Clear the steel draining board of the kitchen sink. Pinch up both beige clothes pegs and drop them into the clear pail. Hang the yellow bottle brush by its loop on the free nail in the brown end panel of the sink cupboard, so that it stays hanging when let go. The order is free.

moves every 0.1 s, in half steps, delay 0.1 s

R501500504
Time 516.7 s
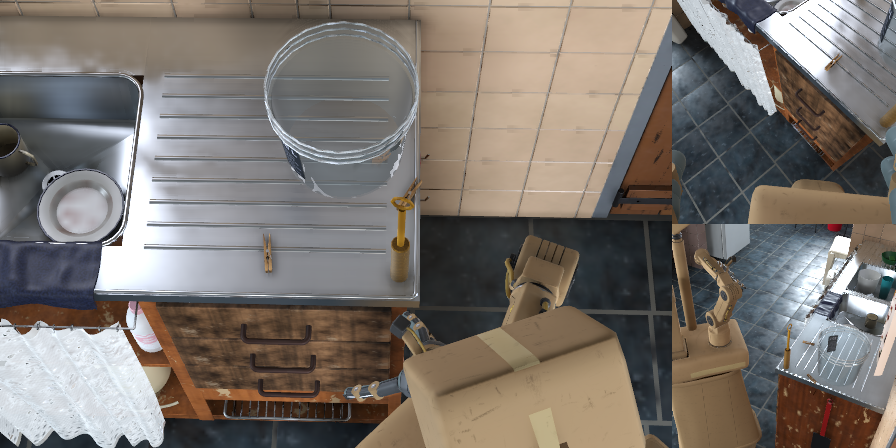C565 R505847364444571543564504576106t500437622i510562623m490562623e555827385

R494500512502500499500t500506500i500494500m500494500
R485500523503498498500t500512500i500489500m500489500
R479500535504496499500t500511500i500489500m500489500
R472500543506496501500t500510499i500490499m500490499
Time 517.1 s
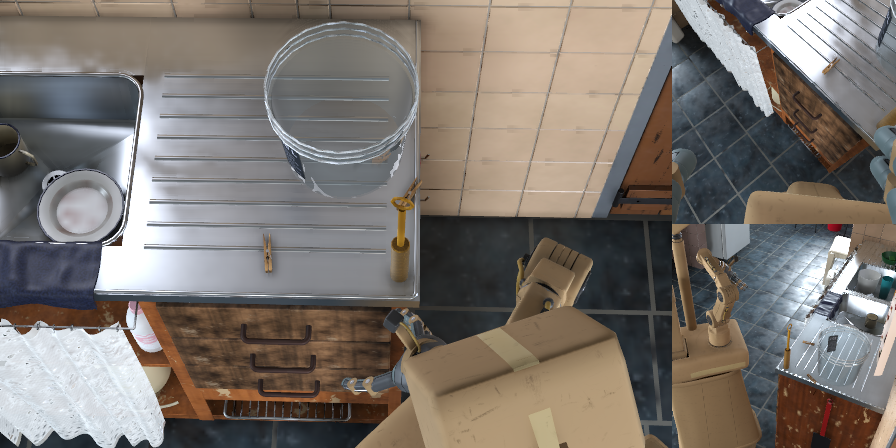C565 R503847367445571544564502577094t500445623i510554624m490554624e559827384

R469502545504496502500t500507499i500490499m500490499
R469504545502496503500t500506500i500489500m500489500
R468508548504496505500t500505500i500488500m500488500
R467512549502498506500t500506500i500488500m500488500
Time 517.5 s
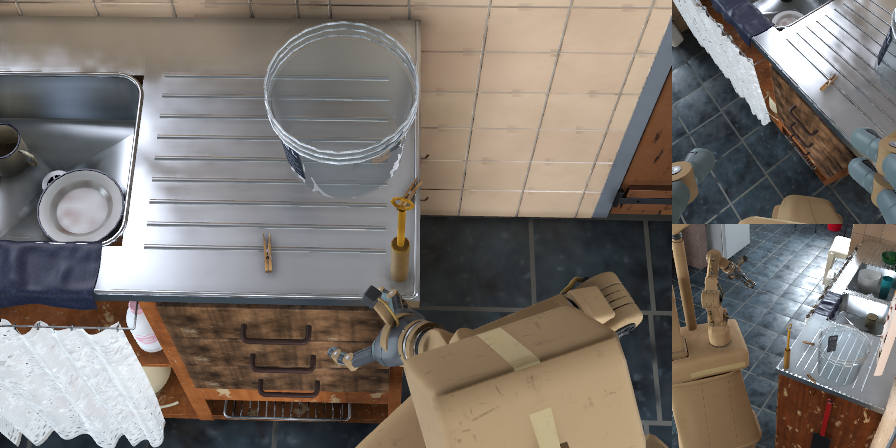C565 R496848376443569544561500579073t500454622i510542623m490542623e572829372

R463520552499500508500t500507500i500488500m500488500
R463528557497500510500t500508500i500488500m500488500
R462538563495500511500t500509500i500488500m500488500
R458548568491504512500t500509500i500495500m500495500
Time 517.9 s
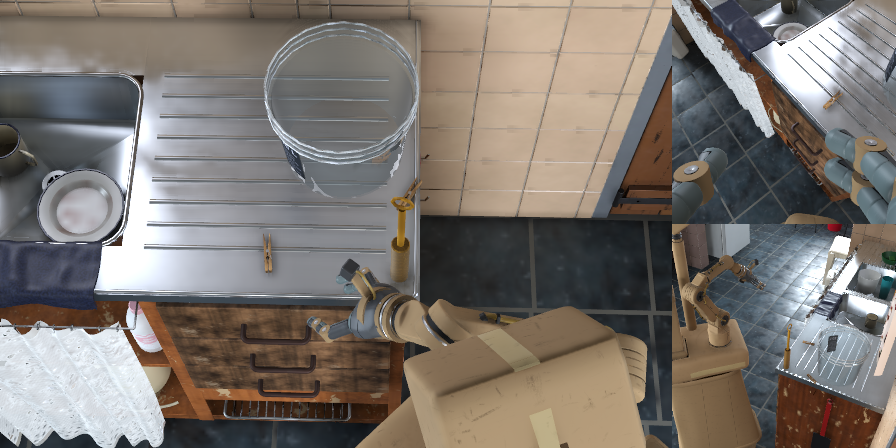C565 R487853387439567543561504579051t500462622i510528623m490528623e573827353

R460556574493506510500t500509500i500495500m500495500
R462566577497506510500t500512500i500496500m500496500
R466572575505506506500t500503499i500496499m500496499
R469576572513504501500t500511497i500489497m500489497
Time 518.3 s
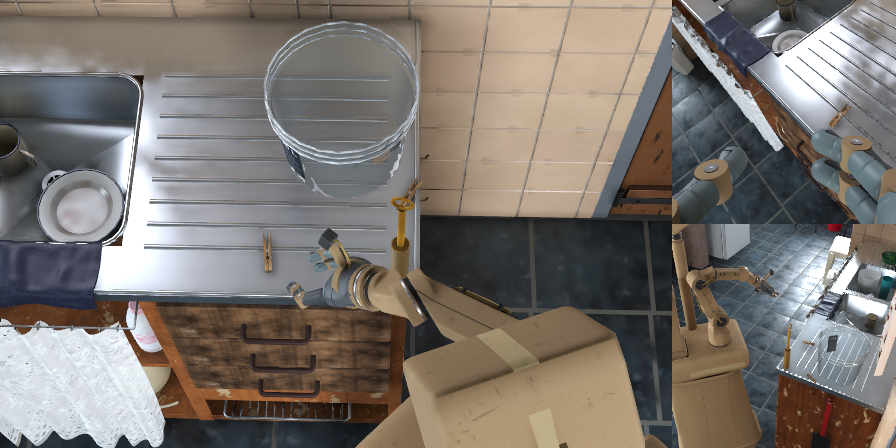C565 R478866403436564543564512576033t500474622i510521623m490521623e559822347

R471580568519500496500t500504500i500499500m500499500
R471584566524496492500t500507499i500496499m500496499
R473586562522494493500t500514496i500492498m500492498
R473588557516496495500t500499501i500503501m500503501
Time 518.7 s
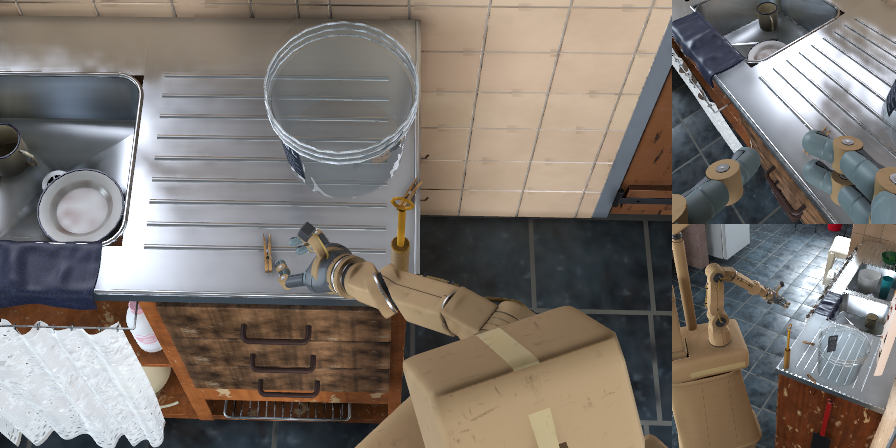C565 R471884418438559552563498578021t500481621i510516622m490516622e542819359

R471588551512506496500t500496502
R470588547509516496500
R472584540508522494500i500504501m500504501
R476578532507526492500
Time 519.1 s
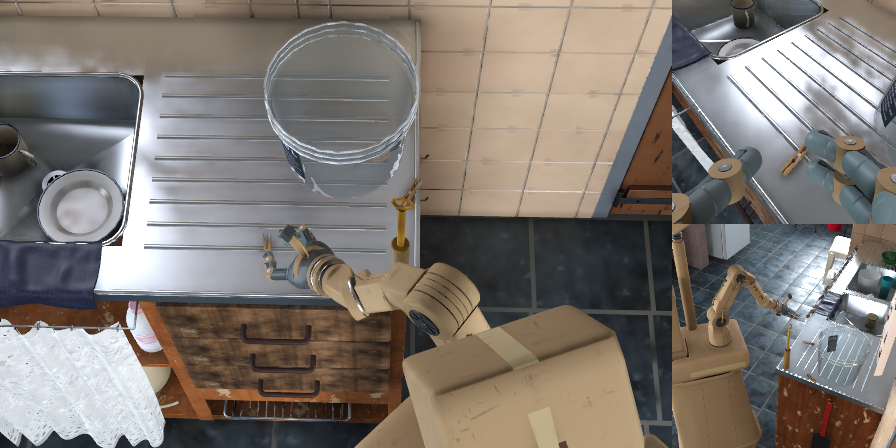C565 R465903429444557561568490572024t500480622i510519623m490519623e523826375

R477570527507530490500
R478566521508530487500
R479564515507530485500
R479562513505532486500
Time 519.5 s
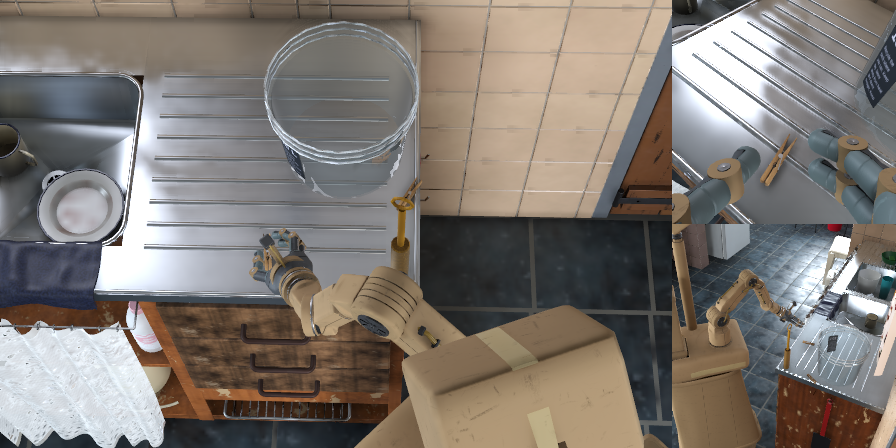C565 R460918435465557574581479554026t500479622i510520623m490520623e506839380

R480558510503530488500
R482554509503528488500
R486544505501524492500
R491534502498518494500
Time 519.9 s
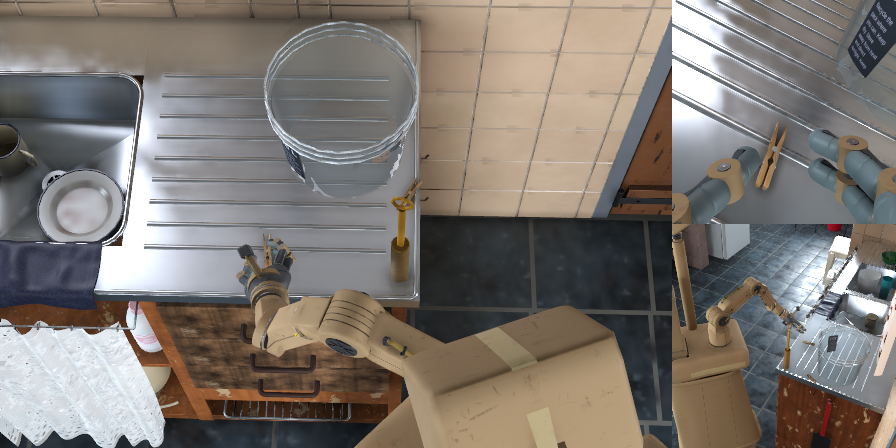C565 R456931438489557582589469534026t500479622i510520623m490520623e495855379

R497520500498510497500
hold
hold
R501500502
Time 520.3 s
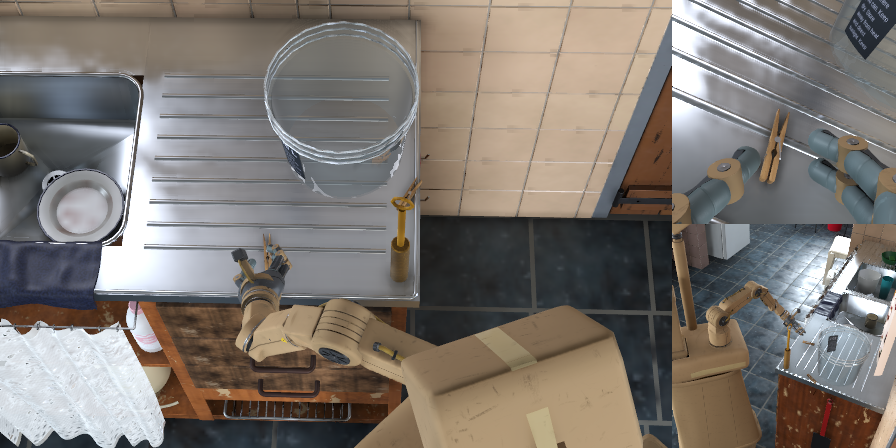C565 R456934437495558582591468528026t500479622i510520623m490520623e492862378

hold
hold
hold
R502500503
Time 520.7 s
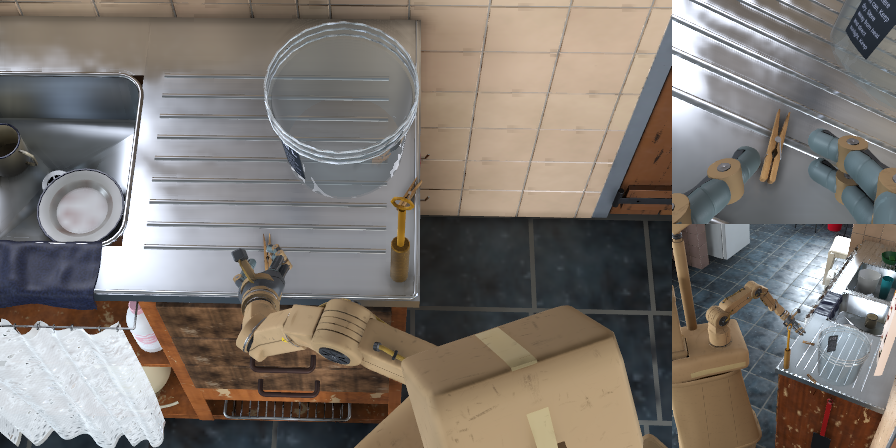C565 R456935437495558582591468528026t500479622i510520623m490520623e492862378

hold
hold
R501504504
R500524520
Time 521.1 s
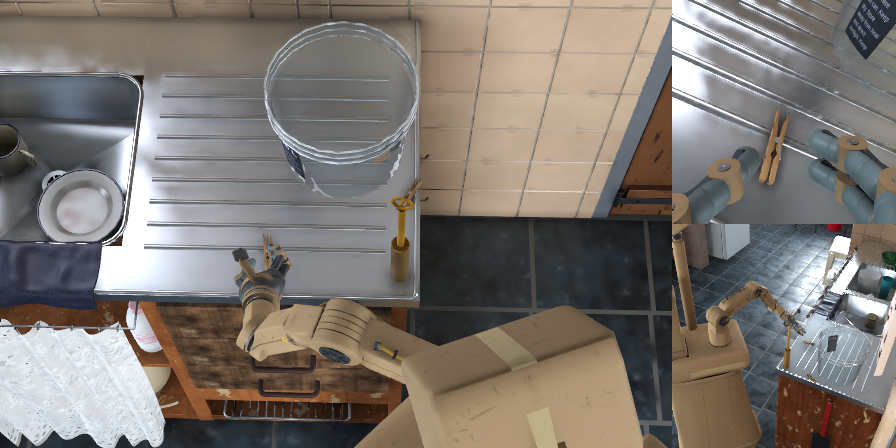C565 R456935438495558582591468528026t500479622i510520623m490520623e492862379

R500544537
R500554544
R500556540
R500546527
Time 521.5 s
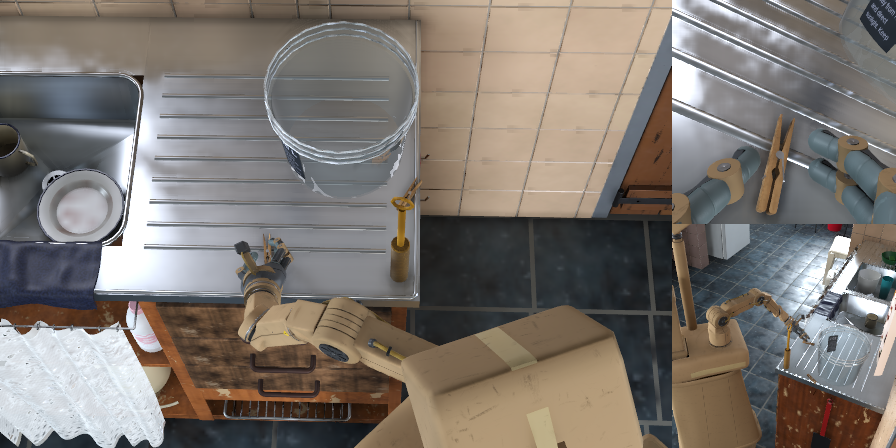C565 R456945446495558582591468528026t500479622i510520623m490520623e492872383

R501532514
R502516506
hold
R502508503t500497501
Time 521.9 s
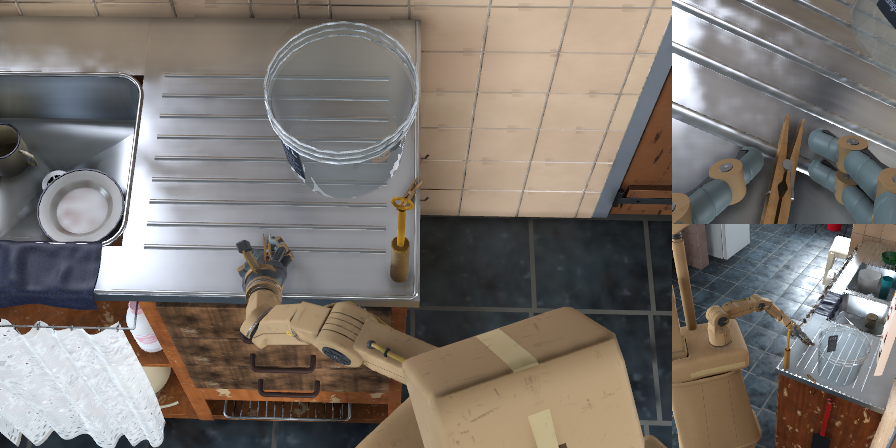C565 R455949448495557582591469528024t500481622i510520623m490520623e493880384

hold
R504508502500500497500t500496501
Rt500495502
Rt500495502
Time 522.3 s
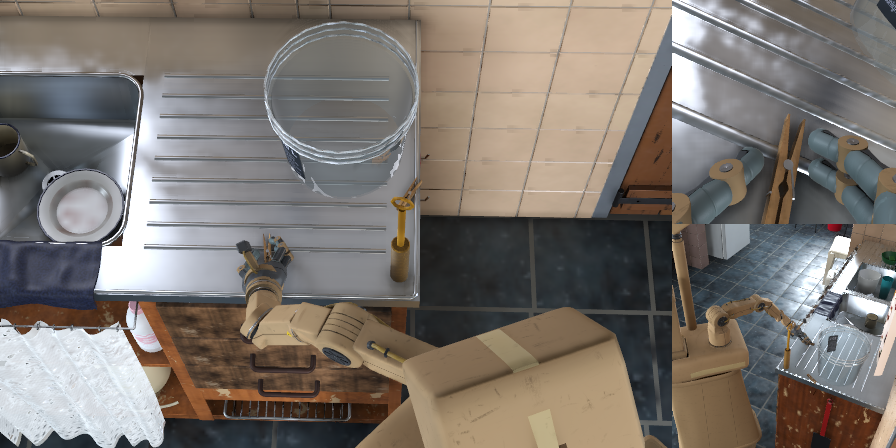C565 R455949448495557582591468528024t500482621i510520623m490520623e493880384

Rt500499502i500497500m500497500
Rt500503501i500495500m500495500
Rt500504501i500495500m500495500
Rt500504500i500494500m500494500
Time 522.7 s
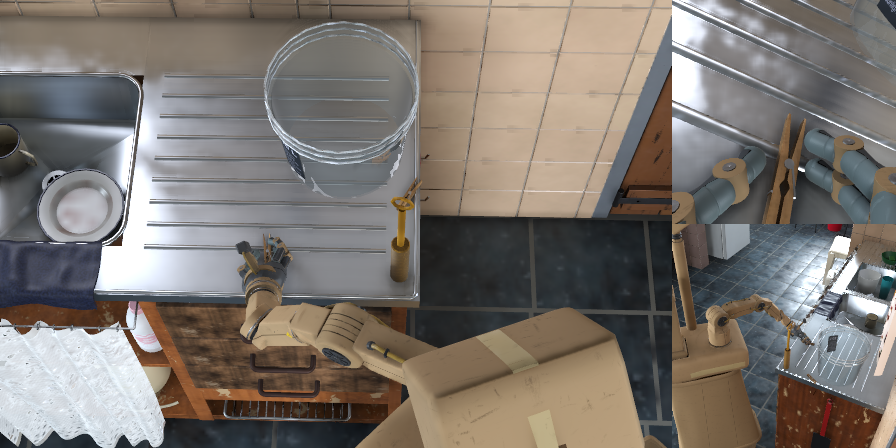C565 R455949448494557582591468528019t500484622i510517623m490517623e493880384

Rt500504501i500494500m500494500
Rt500504501i500494500m500494500
Rt500503501i500494500m500494500
Rt500499500i500494499m500499499
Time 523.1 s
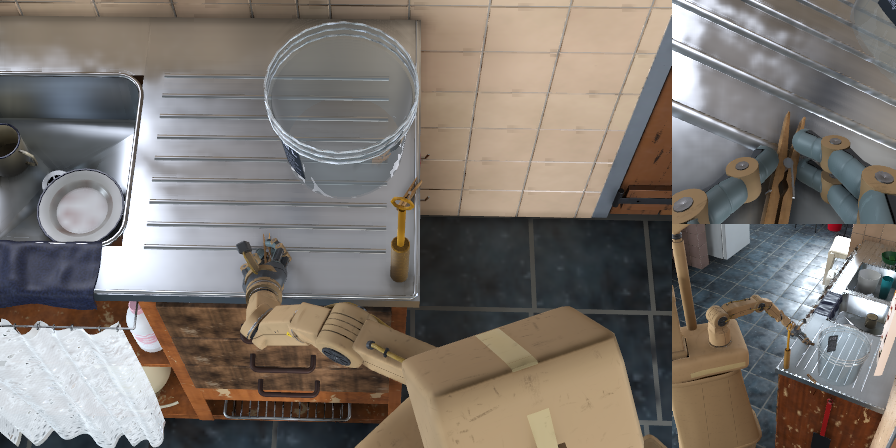C565 R455950448495557582591468528007t500490622i510511623m490512624e493881384

Ri500494500m500499499
Ri500495500
Rt500505499i500498499m500494499
Rt500510497i500496497m500490497
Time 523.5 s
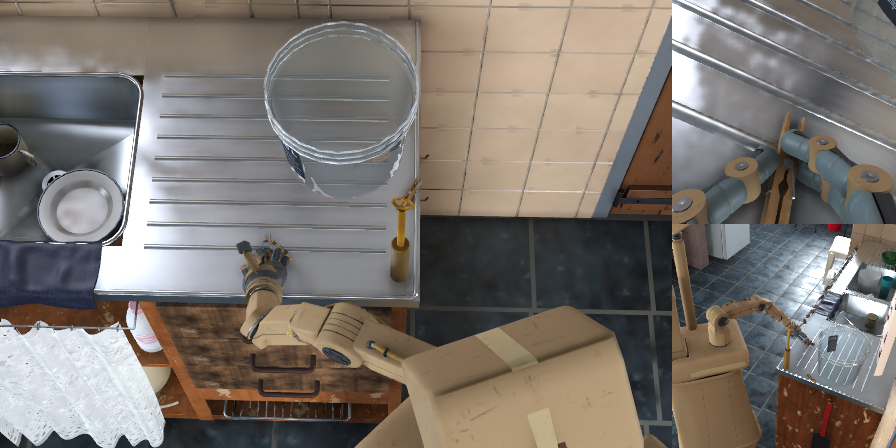C565 R455950448495557582590468528004t500490622i510505623m490512623e493881384

Rt500513495i500494496m500487496
Rt500511495m500487495
hold
hold
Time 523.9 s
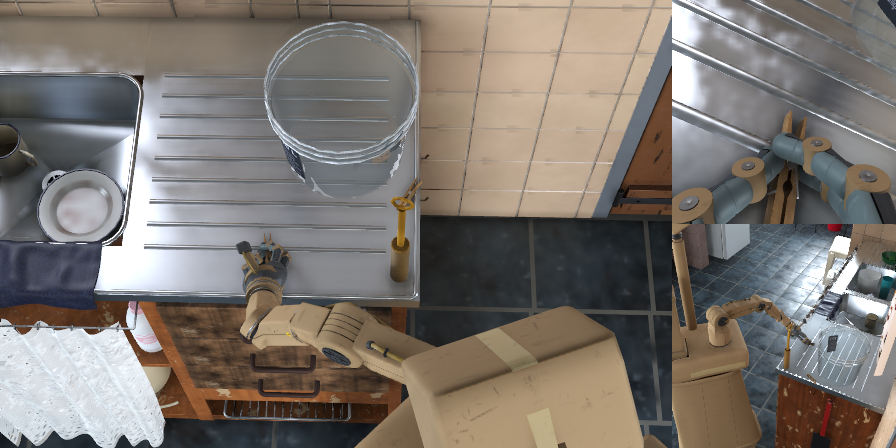C565 R455950448495557582590467528000t500493621i510501620m490512624e493881384

R503474498
R502444493498500501500
R502422496500502503500t500508496i500498499
R504408502499504506500t500509496i500497499m500485494
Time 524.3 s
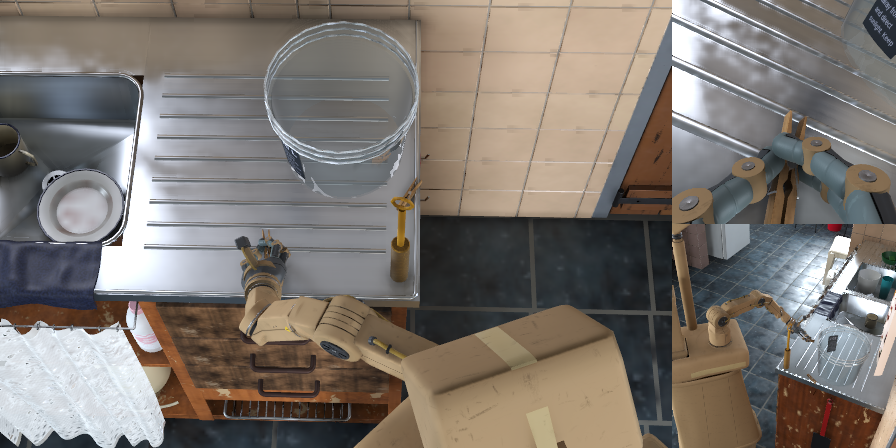C565 R455942447495557582591468528000t500493621i510501620m490512624e492874384

R507402510500504507500
R509402516502504506500
R511404522502504506500
R513406528503504508500
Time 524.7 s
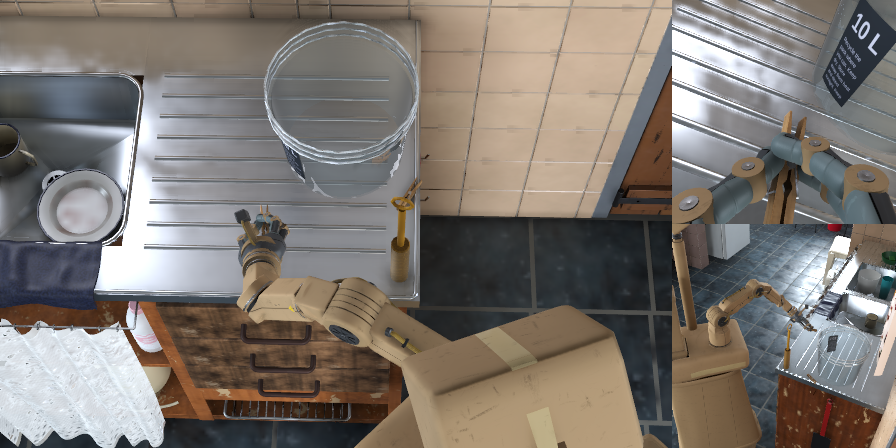C565 R457920449494557582593473526000t500493621i510500620m490512624e496856383

R520410535503504508500
R524414539505504506500
R533422548505504506500
R539432556505504506500
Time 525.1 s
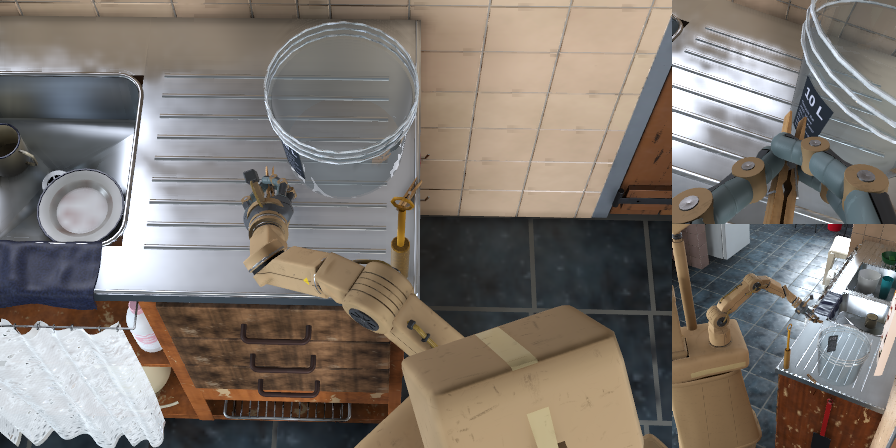C565 R461900457493554584595478523000t500493621i510500620m490512624e504844384

R547448565505506504500t500508496i500499499m500486494
R553464573505508504500t500509496i500498499
R557484577504506502500m500485494
R560500578503506500500
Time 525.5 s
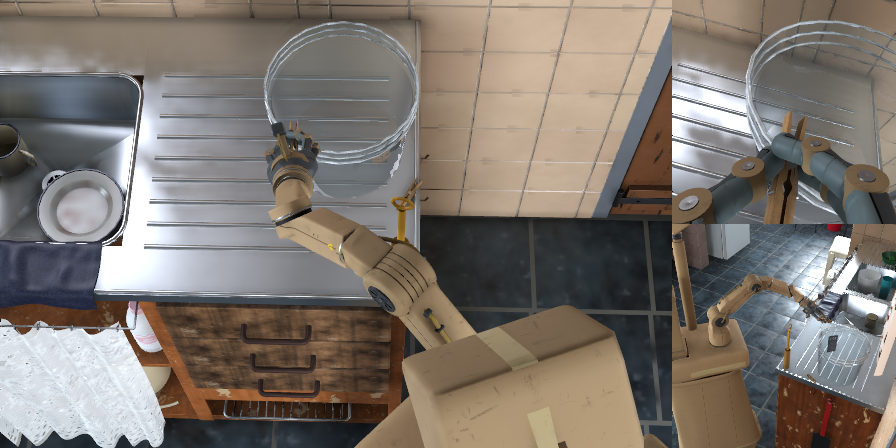C565 R472890472494552585596481518000t500493621i510500620m490512624e511840388

R558512576504506502500
R555520571502506503500
R547520560501504502500
R536518546503502500500
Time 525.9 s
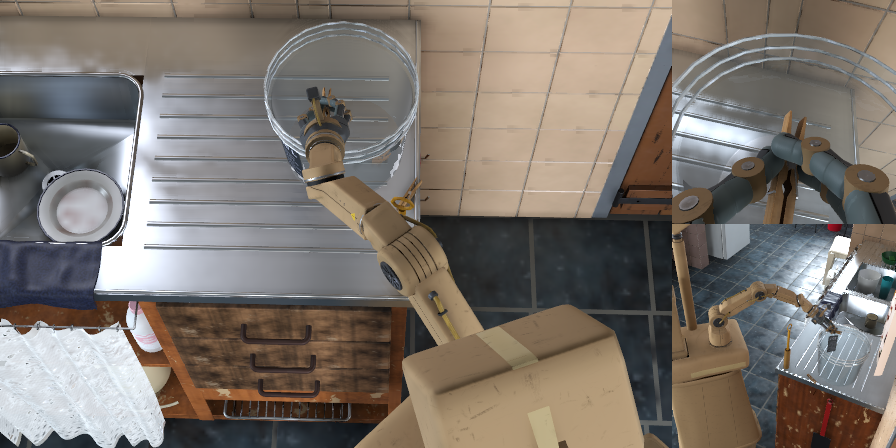C565 R485892488497551586597482514000t500493621i510500620m490512624e515845397

R521510525
R506504508t500507497i500499500m500487495
Rt500503499i500502501m500490496
Rt500502499i500503501
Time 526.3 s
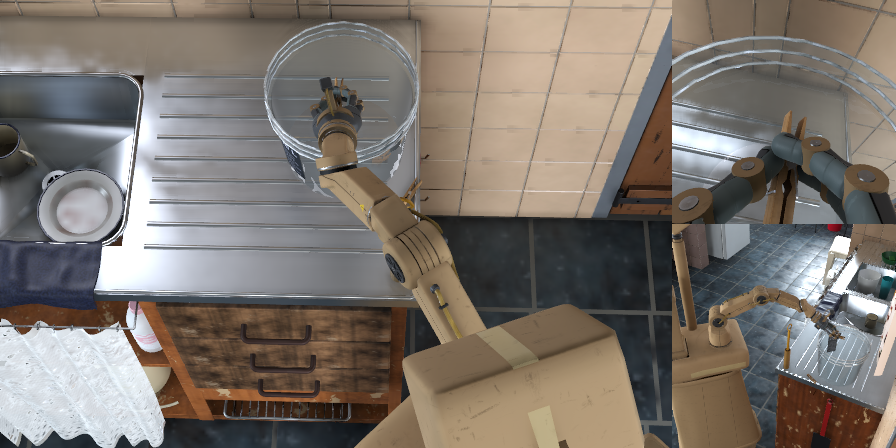C565 R488894492498550587597482513000t500493622i510501621m490512624e517849401

Rt500502499i500502500m500493497
Rt500502500i500499500m500498500
R501502502t500501499m500501500
Rt500500499i500500499m500502500
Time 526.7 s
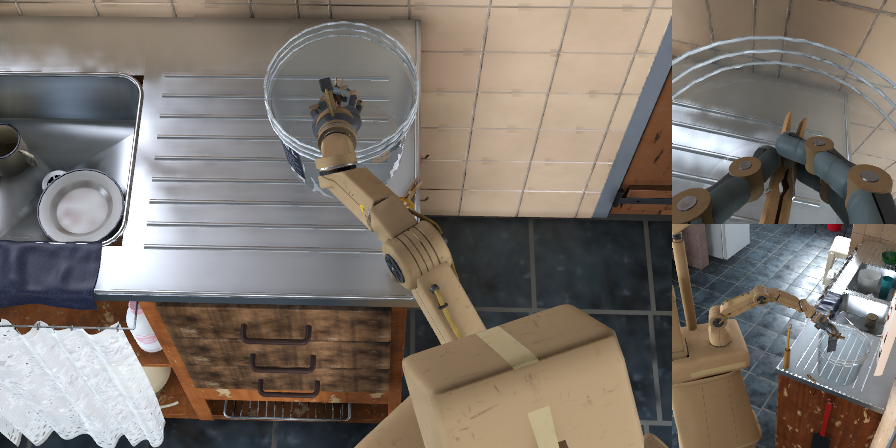C565 R488894492498550587597482513002t500491622i510502621m490512624e517849401

R501502502t500499500i500502500m500502500
R501504502t500498500i500503500m500502500
R500500497498502501500t500494500i500508501m500505499
R496484471495510504500t500489500i500515501m500508499
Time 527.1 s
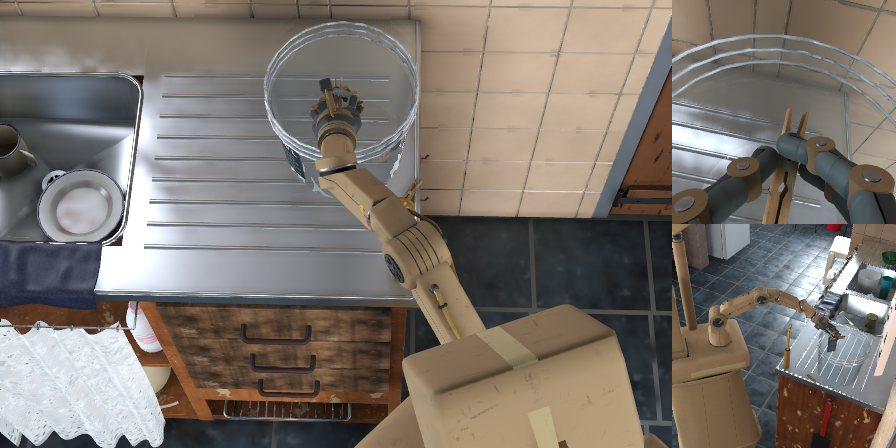C565 R488895492498550587597482513005t500490622i510503621m490515624e517849401

R491466444494518505500i500514502m500506499
R488458422493522508500i500511501m500503499
R488454409493526508500i500506501
R490452405493528508500m500499500
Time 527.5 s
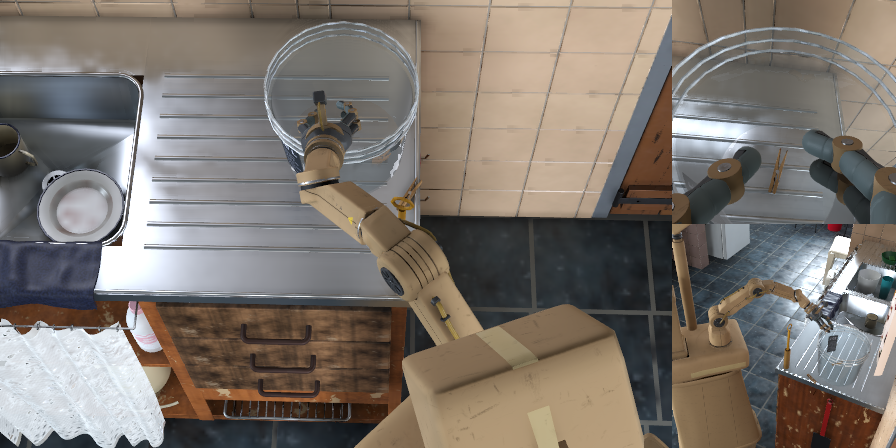C565 R486887478507553584599487500025t500480622i510518623m490521623e515842394

R495454405494526509500
R500454406496526508500
R506454406498526507500
R513458406499528506500
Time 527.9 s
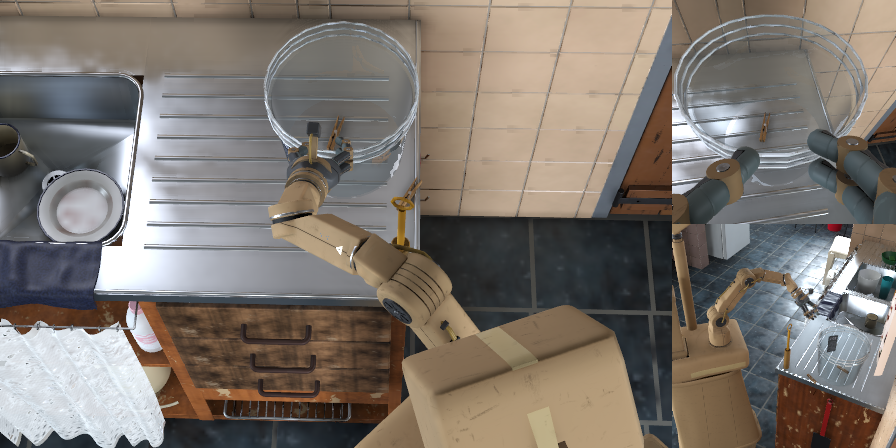C565 R485877457519556580598493481026t500479622i510520623m490520623e515833381

R523462406502528506500
R537472408502530506500
R550482416502534503500
R561502438506536501500
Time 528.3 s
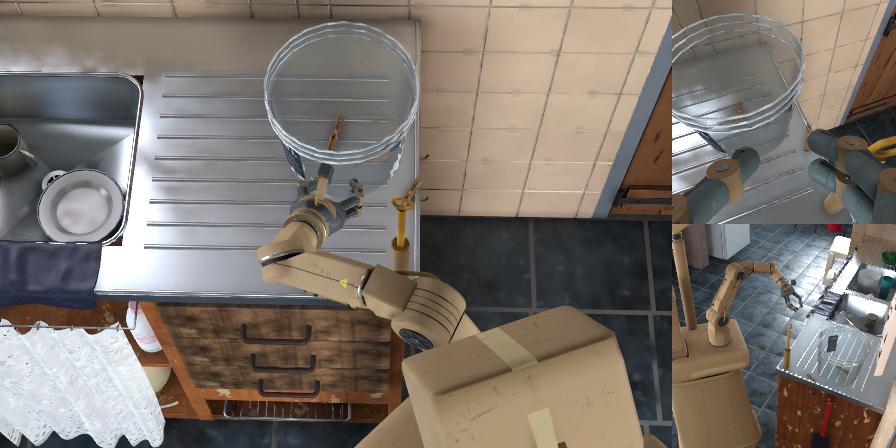C565 R491869436533556576592499461026t500479622i510520623m490520623e519826371

R564520463506534498500
R555528484506528495500
R540526498506522495500
R521516502
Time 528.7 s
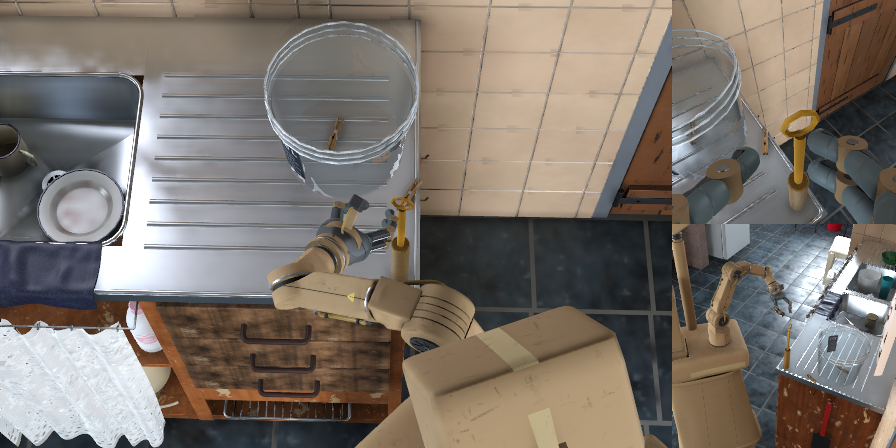C565 R504873428550551570581501442026t500479622i510520623m490520623e521824368

R507506502
hold
hold
R504530505
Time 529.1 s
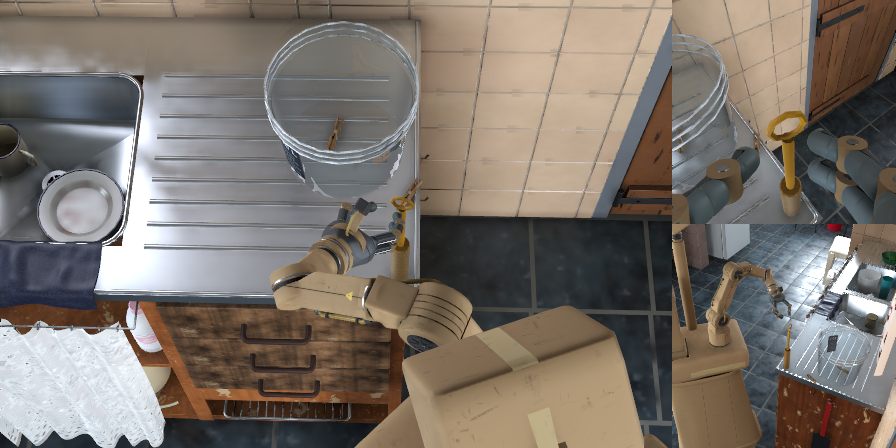C565 R506874428552550569580500439026t500479622i510520623m490520623e521825369

R509558508
R512570513
R515572517
R519556523
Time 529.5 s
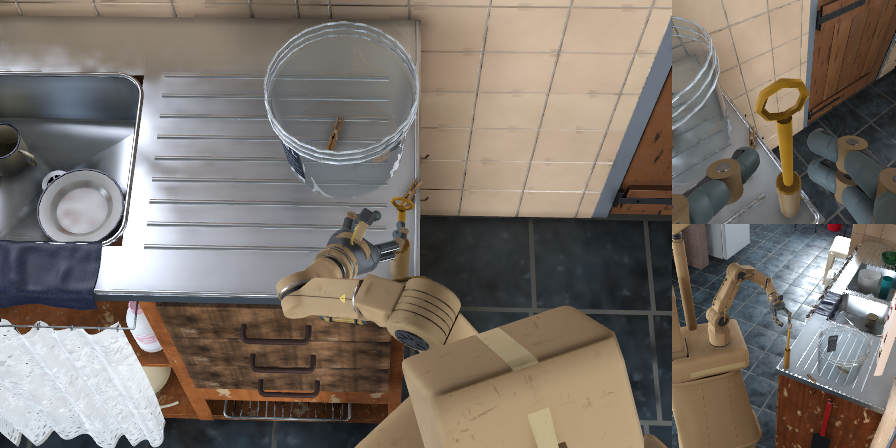C565 R508887430553550569579500439026t500479622i510520623m490520623e517827371

R525536531
R524522529498500501500
R518512524
R509506513
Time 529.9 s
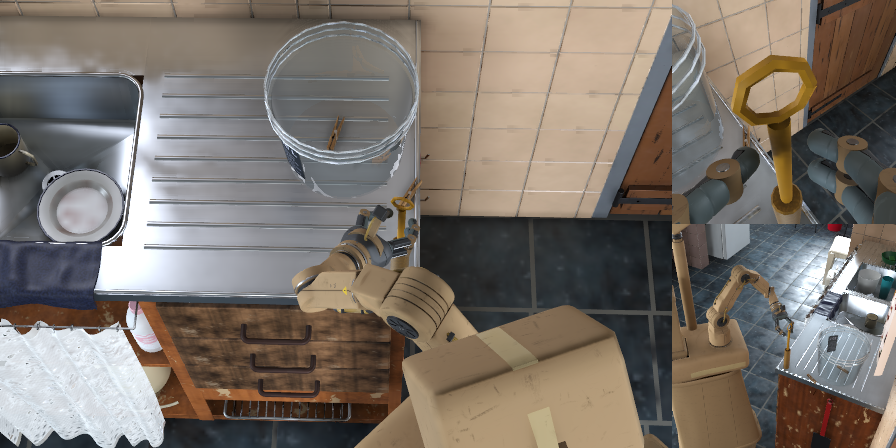C565 R512895435553550569579500439026t500479622i510520623m490520623e515830376

R504502505
hold
hold
Rt500502500i500498500m500498500
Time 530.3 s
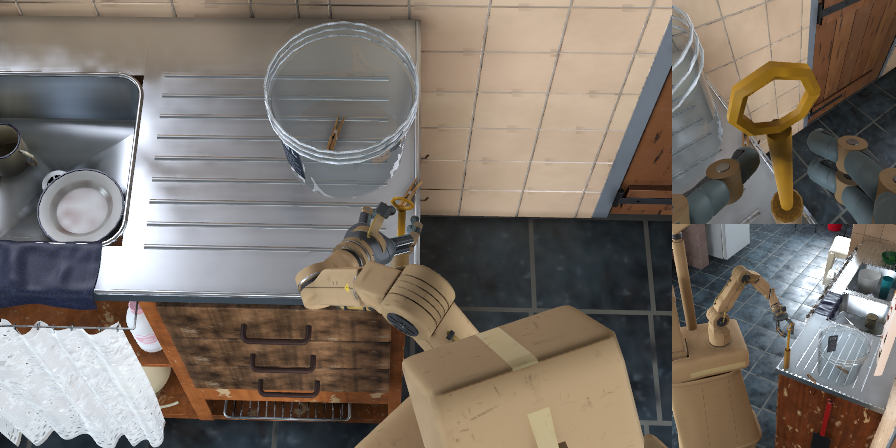C565 R513895436553550569579500439026t500479622i510520623m490520623e516830376

Rt500504500i500495500m500495500
Rt500504500
Rt500504500i500495500m500495500
Rt500504500i500495500m500495500
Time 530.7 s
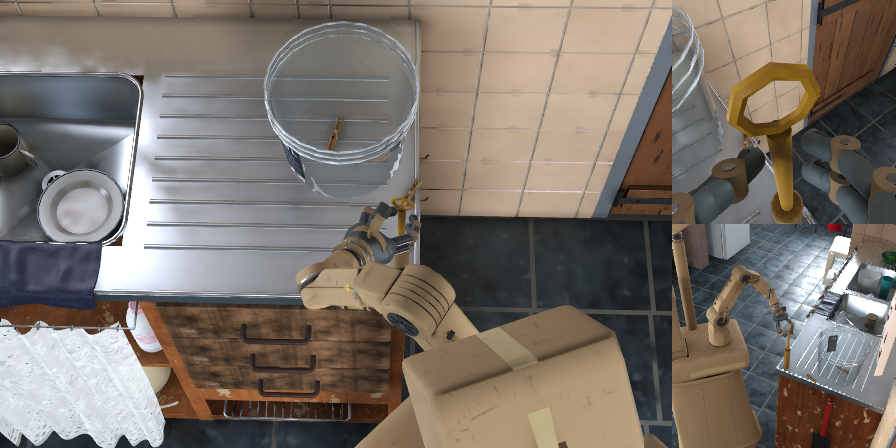C565 R513895436553550569579500439019t500483622i510516623m490516623e516830376

Rt500504500i500495500m500495500
Rt500504500i500495500m500495500
Rt500504500i500495500m500495500
Rt500504500i500495500m500495500
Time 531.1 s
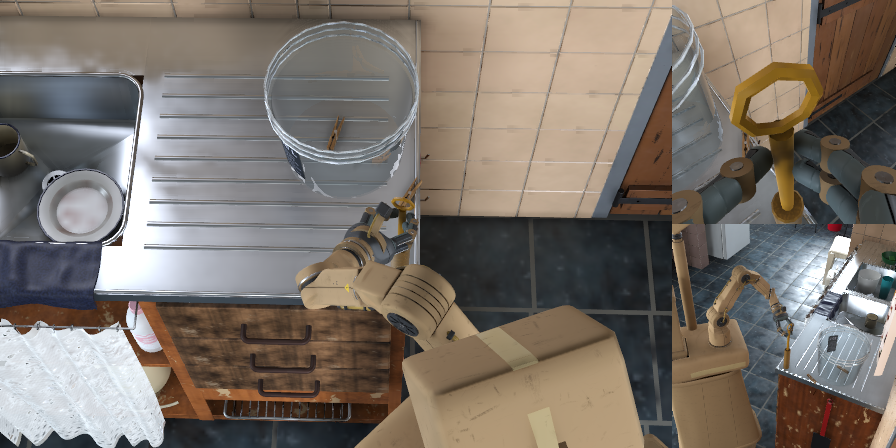C565 R513895436553550569579500439009t500487622i510511623m490511623e516830376

Rt500501500i500499500m500499500
Rt500505498i500497498m500497498
Rt500509496i500494497m500494497
Rt500511495i500492496m500493496
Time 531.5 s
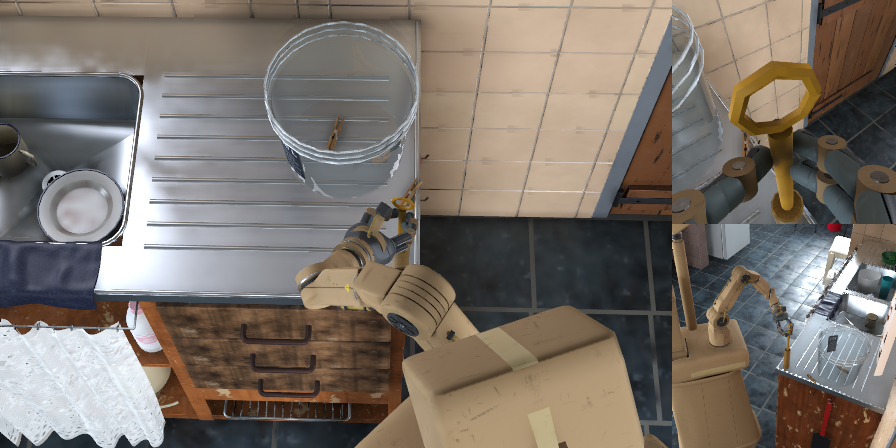C565 R513895436553550569579500439008t500487622i510510623m490509623e516830376

Rm500493497
Ri500492497m500493497
hold
hold
